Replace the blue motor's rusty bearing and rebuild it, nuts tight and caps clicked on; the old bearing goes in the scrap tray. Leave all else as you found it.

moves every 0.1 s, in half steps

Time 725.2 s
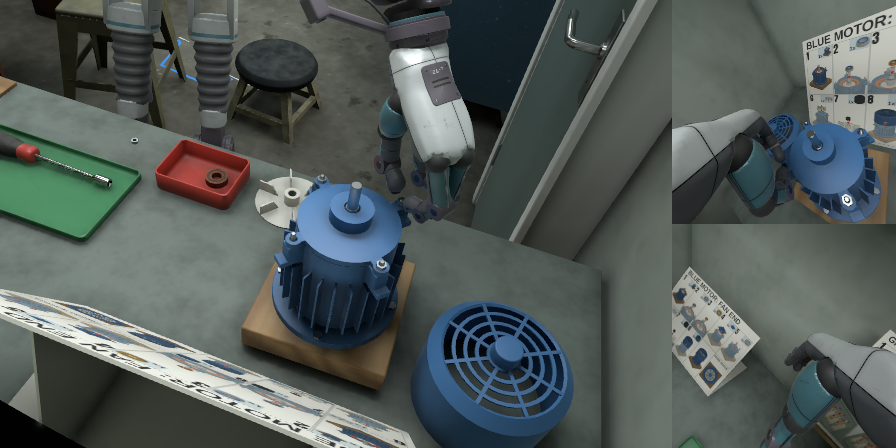C547 R408568360500600501496501400119t521486652i530630654m506630655e309550432 L536612362496600500438498578002t524458633i527425636m509446592e590556477

L496502498508398501500
L496504501507414500500e439552426
L497506502506436498500m500500501
L497504500504456499500
L497502500502478499500
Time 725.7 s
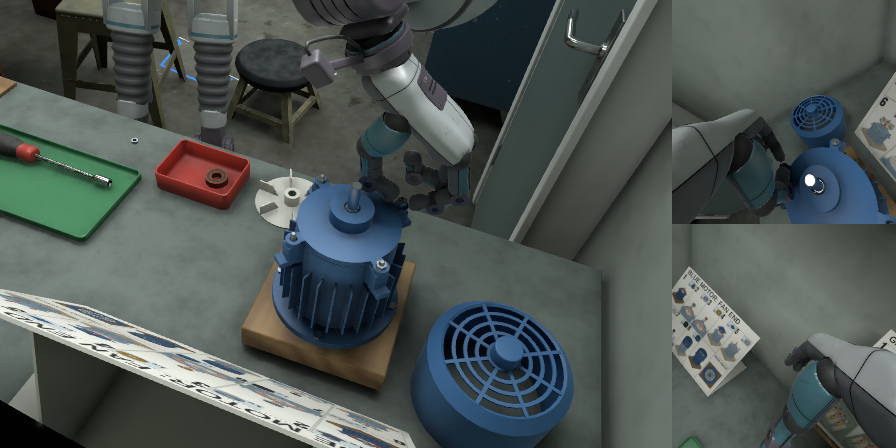C547 R408568360500600501496501400119t521486652i530630654m506630655e309550432 L535612362492600500402492518002t524458633i527425635m508446593e577569461

L498502501
hold
L500500500502500499500
hold
hold
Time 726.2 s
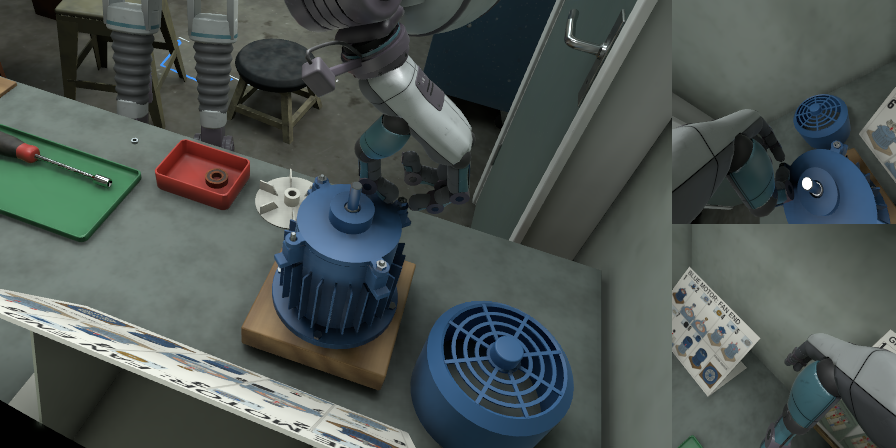C547 R408568360500600501496501400119t521486652i530630654m506630655e309550432 L535613362493600501401493515002t524458633i527425635m508446593e576569460

hold
Lt500497500i500503500
Lt500495500i500504500
Li501504500
Lt500496500i501505500
Lt500497500i500499500
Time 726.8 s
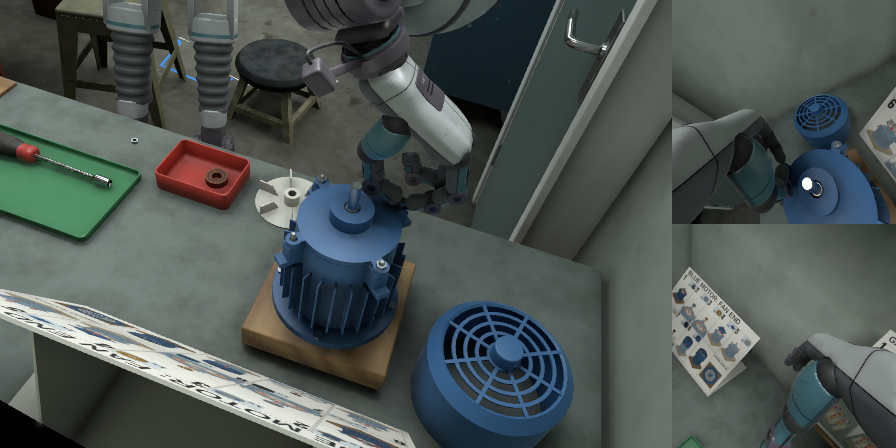C547 R408568360500600501496501400119t521486652i530630654m506630655e309550432 L535613362493600501401493515000t524454634i527429636m508446593e576569460

L500500500t500500499i500501499
Lt501497497i501504497m500500497
Lt501495496i501508496m500501496
Lt501493496i501508496
Lm501500496
L498500501500504500500m501500496
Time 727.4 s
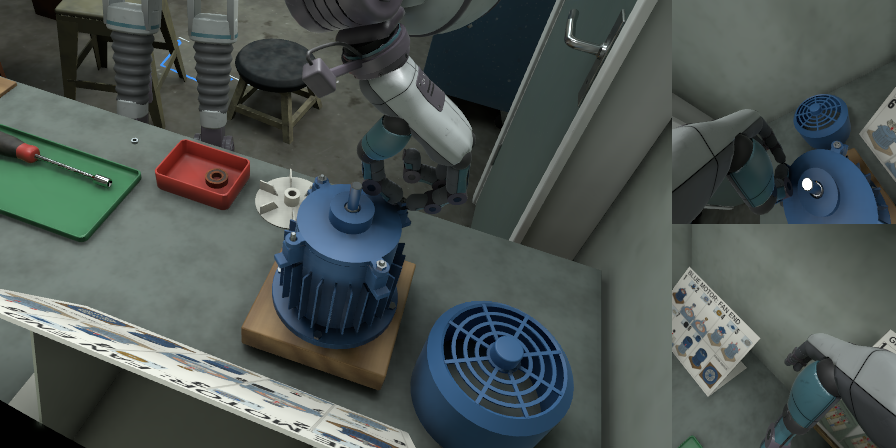C547 R408568360500600501496501400119t521486652i530630654m506630655e309550432 L535613362493600501401493516000t524454633i527429635m509446588e576569460

L500500500500510500500m500500496
L500500500499532498500m500500496
L500500500498568497500
L503500500496598495500m500500496e564440572
L503500500494612495500
